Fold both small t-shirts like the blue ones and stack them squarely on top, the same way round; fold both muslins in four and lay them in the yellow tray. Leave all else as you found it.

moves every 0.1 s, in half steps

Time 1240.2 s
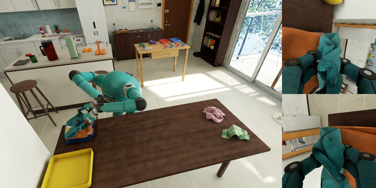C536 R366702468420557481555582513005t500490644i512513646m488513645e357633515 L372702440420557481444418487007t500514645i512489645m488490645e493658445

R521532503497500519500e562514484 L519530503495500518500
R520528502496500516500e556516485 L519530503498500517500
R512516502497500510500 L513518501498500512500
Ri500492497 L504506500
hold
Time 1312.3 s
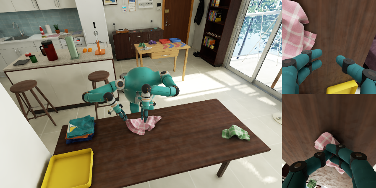C536 R458707462547587486480526595000t500497644i512502646m488507646e372682507 L497691443490594466520469407026t500522645i512479647m488479647e561668498

hold
hold
R500500500
hold
hold
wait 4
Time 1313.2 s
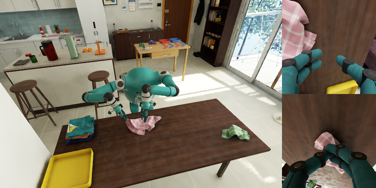C536 R459707462547587486480526595000t500497644i512502646m488507646e372682507 L497691443490594466520469407026t500522645i512479647m488479647e561668498

L496538500514502499500t500501500i500499500m500499500
L494576499530502499500
L492594498538502498500
L492592498538504498500
L491590500536504497500
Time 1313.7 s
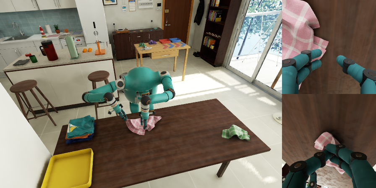C536 R459707462546587486480526595000t500497644i512502646m488507646e372682507 L495712443491599495517496402027t500523645i512478647m488478647e553675497

L494584499533502498500
L496552500521502500500
L498518499
hold
hold
